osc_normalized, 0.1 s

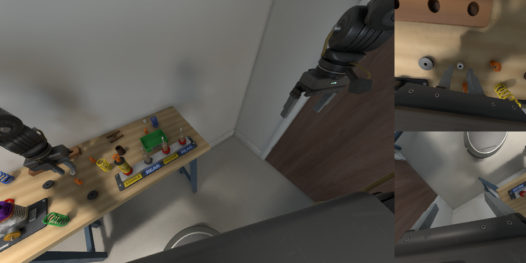R 375 -415 304, 0 0 -100, 0 100 0, 110. L 513 455 41, 0 0 -100, 24 -97 0, 32. Base. Camera 126 -18 584, 64 -16 -75, -23 -97 0

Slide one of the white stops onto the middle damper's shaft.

[0.000, 0.000, 0.000, 0.000, 0.000, 0.000, -1.00, 0.002, 0.001, -0.045, 0.000, 0.000, 0.000, 0.41, 0.000, 0.000, 0.000]
